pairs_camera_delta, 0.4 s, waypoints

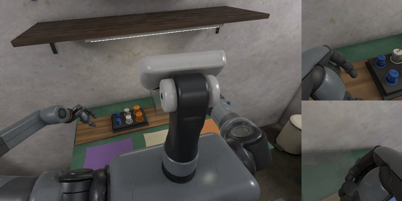R 84 -58 1057, 3 79 61, 60 -50 62, 24, tips 17 23 123, 25 64 125, 6 64 125, -14 59 121. L -303 107 835, 52 60 61, 32 53 -78, 24, tips 16 -19 123, 26 -74 125, 6 -44 75, -13 -40 67. Base. Camera 715, -4 -80 -61

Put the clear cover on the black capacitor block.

R: position x=+0 y=-14 z=-12 grip=-15 thumb thumb_x=+2 thumb_y=+20 thumb_z=-5 index index_x=-1 index_y=-12 index_z=-4 middle middle_x=+0 middle_y=-8 middle_z=-3 ring ring_x=+0 ring_y=+0 ring_z=+0 | L: position x=+0 y=+0 z=+0 grip=-1 thumb thumb_x=+0 thumb_y=+0 thumb_z=+1 index index_x=+0 index_y=+0 index_z=+0 middle middle_x=+0 middle_y=+0 middle_z=+0 ring ring_x=+0 ring_y=+0 ring_z=-1 | base forward=+0 left=+0 turn_left=+0.0
